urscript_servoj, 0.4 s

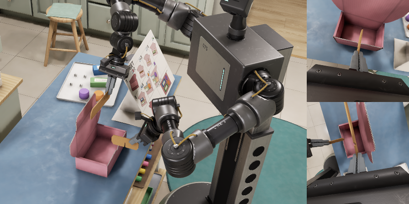R joints 115 37 -106 131 -66 -6 -42, 500 -178 270, 31 21 -93, 71 -70 8, 2. L joints 75 14 -92 127 -76 -51 -29, 460 -8 135, 46 -42 -78, -67 -74 1, 2. Torso joints 792. Base. Camera 1001 1154 1365, -37 -69 -62, -91 42 7
servoj([2.0034, 0.6483, -1.8441, 2.2882, -1.1485, -0.0972, -0.7414]) # right
rq_move(251) # right
servoj([1.3139, 0.2417, -1.5991, 2.2079, -1.3263, -0.8936, -0.5101]) # left
rq_move(251) # left
set_torso([0.792])
set_base([0.000, 0.000, 0.0000])

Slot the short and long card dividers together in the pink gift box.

servoj([1.7634, 0.5372, -1.8815, 2.1626, -1.0918, -0.2632, -0.8129]) # right
rq_move(255) # right
servoj([1.3120, 0.2423, -1.5996, 2.2075, -1.3250, -0.8961, -0.5126]) # left
rq_move(255) # left
set_base([0.000, 0.000, 0.0002])
